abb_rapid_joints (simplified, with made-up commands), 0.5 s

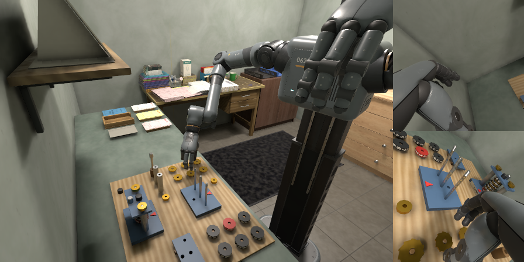R joints -12 78 -32 119 47 -23 11, 420 -322 83, 0 1 -100, 84 54 1, 55, tips 17 12 124, 27 83 125, 6 83 125, -13 40 66. L joints 154 73 -132 112 107 -57 56, 580 181 586, 0 0 -100, -100 -1 0, 96, tips 17 13 122, 29 -106 123, 6 -107 125, -18 -107 121. Torso joints 828. Base. Camera 917 282 674, -57 -66 -48, -76 65 1
T_ROB_R: MoveAbsJ [-12.1,78.2,-32.3,119.2,47.0,-22.8,11.2], v10, fine, tool0;
T_ROB_R: g_MoveTo 54.7;
T_ROB_R: Set_thumb [17.2,11.5,123.8];
T_ROB_R: Set_index [26.8,82.9,124.8];
T_ROB_R: Set_middle [5.6,82.5,124.6];
T_ROB_R: Set_ring [-13.1,39.8,66.2];
T_ROB_L: MoveAbsJ [153.9,73.2,-131.6,112.2,106.8,-56.9,55.6], v10, fine, tool0;
T_ROB_L: g_MoveTo 96.0;
T_ROB_L: Set_thumb [16.9,12.6,122.0];
T_ROB_L: Set_index [29.1,-106.0,123.5];
T_ROB_L: Set_middle [5.6,-106.9,124.6];
T_ROB_L: Set_ring [-18.0,-107.0,121.0];
Set_torso [828.0];
Set_base [0.0,0.0,0.0];

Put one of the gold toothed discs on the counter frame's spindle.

T_ROB_R: MoveAbsJ [-9.1,75.2,-36.0,115.1,47.9,-21.8,7.7], v40, fine, tool0;
T_ROB_R: g_MoveTo 50.7;
T_ROB_R: Set_thumb [17.1,14.2,123.7];
T_ROB_R: Set_index [26.9,79.4,124.8];
T_ROB_R: Set_middle [5.6,79.2,124.6];
T_ROB_R: Set_ring [-13.1,39.9,67.2];
T_ROB_L: MoveAbsJ [153.8,73.0,-131.5,112.1,106.9,-56.8,55.6], v10, fine, tool0;
